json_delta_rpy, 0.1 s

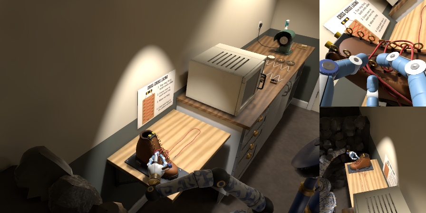R 647 87 958, 40 -91 6, -12 -12 -98, 25, tips 0 -16 147, 13 7 146, -26 15 147. Base. Camera 121 1125 2038, 38 -75 -54, -87 -48 5

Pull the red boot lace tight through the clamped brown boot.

{"arm": {"position": {"x": 0.0, "y": 0.4, "z": -2.2}, "grip": 0.18}}
